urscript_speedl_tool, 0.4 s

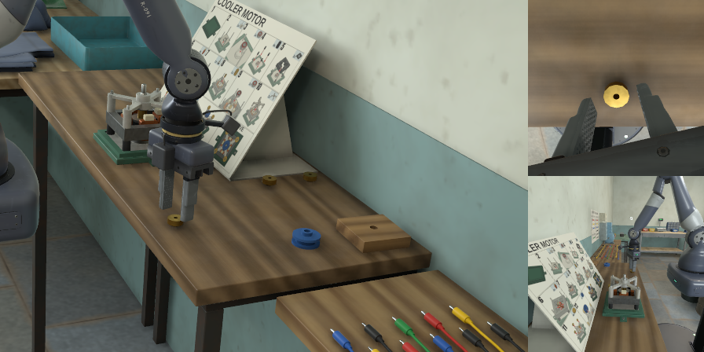R -82 590 1305, 0 100 0, 69 0 -72, 44. Camera 1442, 4 37 93, 99 -10 0

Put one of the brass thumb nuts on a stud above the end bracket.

speedl(in_tool([0.002, 0.001, 0.030, 0.00, 0.00, 0.00]), a=5)
rq_move(152)
